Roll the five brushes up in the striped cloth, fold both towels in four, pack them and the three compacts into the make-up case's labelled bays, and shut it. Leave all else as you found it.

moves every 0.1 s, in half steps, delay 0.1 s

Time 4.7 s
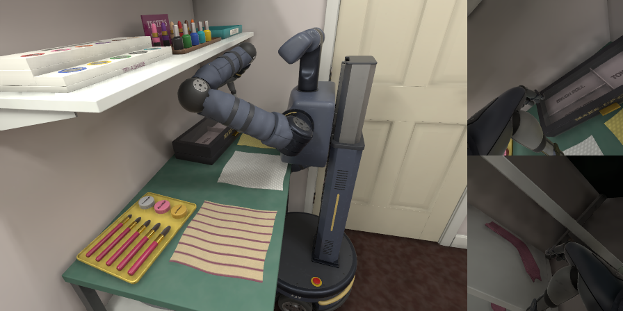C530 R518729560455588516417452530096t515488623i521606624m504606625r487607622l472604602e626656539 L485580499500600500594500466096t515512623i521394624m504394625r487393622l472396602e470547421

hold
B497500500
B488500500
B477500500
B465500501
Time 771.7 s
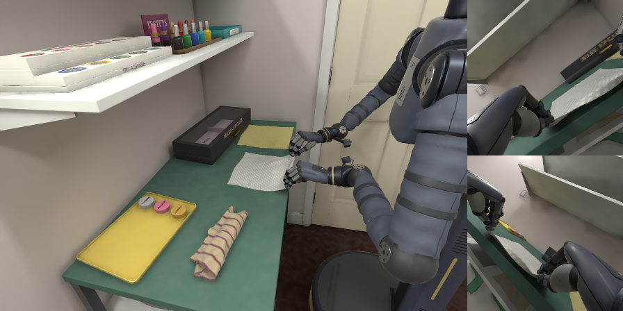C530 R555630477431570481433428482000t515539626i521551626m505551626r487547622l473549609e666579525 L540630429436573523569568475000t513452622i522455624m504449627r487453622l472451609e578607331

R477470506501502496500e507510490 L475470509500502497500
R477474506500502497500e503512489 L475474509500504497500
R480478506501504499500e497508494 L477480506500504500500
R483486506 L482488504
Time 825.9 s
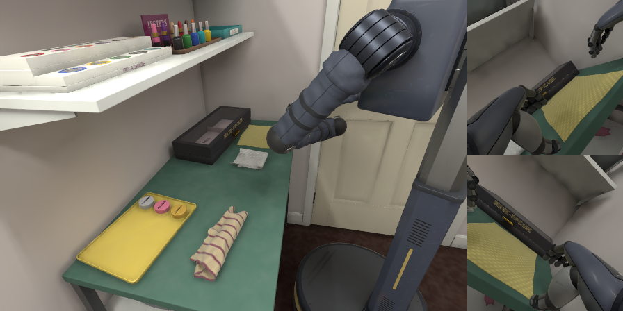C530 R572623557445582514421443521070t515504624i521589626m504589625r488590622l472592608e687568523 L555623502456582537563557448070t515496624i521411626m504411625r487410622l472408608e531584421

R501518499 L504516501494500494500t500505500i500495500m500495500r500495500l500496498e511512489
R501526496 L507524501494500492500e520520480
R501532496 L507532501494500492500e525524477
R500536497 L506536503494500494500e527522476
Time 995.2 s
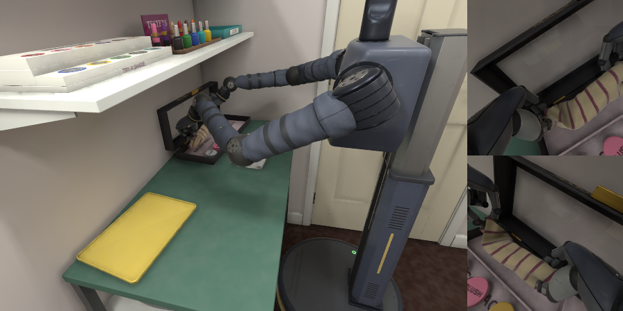C530 R462620541494596473401497512013t515531624i524560625m506557625r490541563l479540557e569569554 L446617500502598519589507456000t515458623i524446625m506447624r490457556l478458551e501586408

R503510497 L503512497
R503510497 L501512499
R503510497 L501512499
R503510500 L503510500
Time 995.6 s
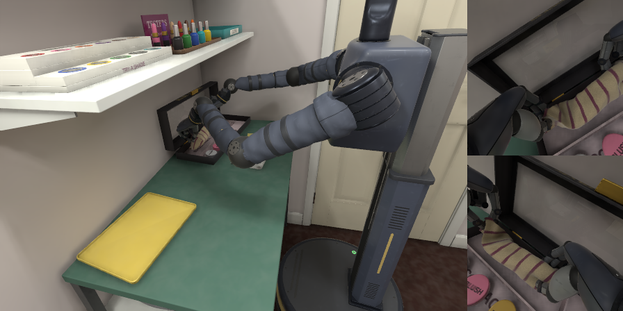C530 R463622540494596473401497513013t515531624i524560625m506557625r490541563l479540557e570570554 L446620500502598519589507456000t515458623i524446625m506447624r490457556l478458551e502587408

R501510499 L503510500
R501510499 L501510499
R500510500 L501512499
R501510501 L501512499
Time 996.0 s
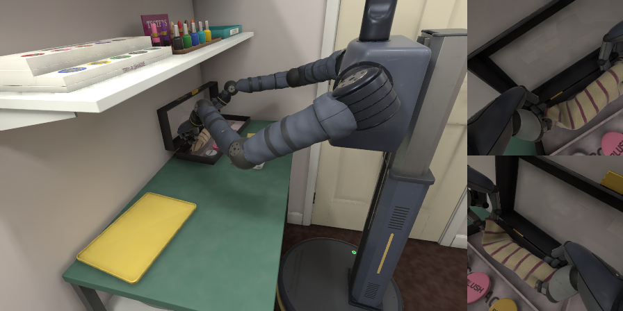C530 R463624540494596473401497512013t515531624i524560625m506557625r490541563l479540557e570571554 L446622500502598519589507456000t515458623i524446625m506447624r490457556l478458551e503588408

R500508500e499496501 L500512500
R499508501 L500510500
R499508501 L497510500
R499510499 L497510500
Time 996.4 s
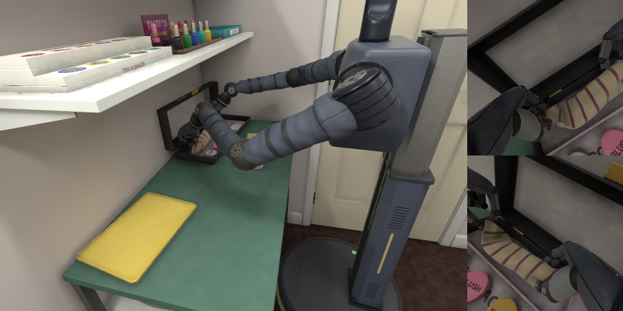C530 R463626541493596473401497513013t515531624i524560625m506557625r490541563l479540557e569571554 L446624500502598519589507456000t515458623i524446625m506447624r490457556l478458551e503589408

R497510500 L499510501
R497510500 L499512501
R497510500 L497512500
R496508501 L497510500
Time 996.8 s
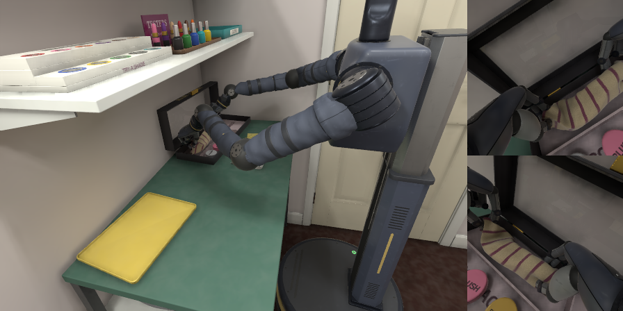C530 R462629541494596473401497512013t515531624i524560625m506557625r490541563l479540557e569572553 L446627500502598518589507456000t515458623i524446625m506447624r490457556l478458551e504589408

R496508501 L496510501
R496508501 L496510501
R497510500 L496510501e497494500
R497510500 L497510503e494490500
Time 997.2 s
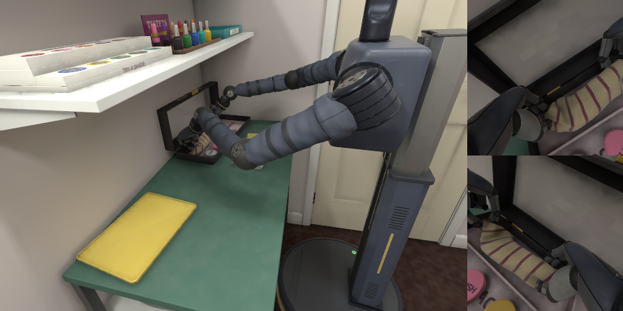C530 R461630541493596473401497512012t515531624i524559625m506557625r490541563l479540557e567573552 L445629500502598519589507456000t515458623i524446625m506447624r490457556l478458551e504589409

R499510501 L497508500e496494499
R501500499 L500498500e503504500
hold
L503496500
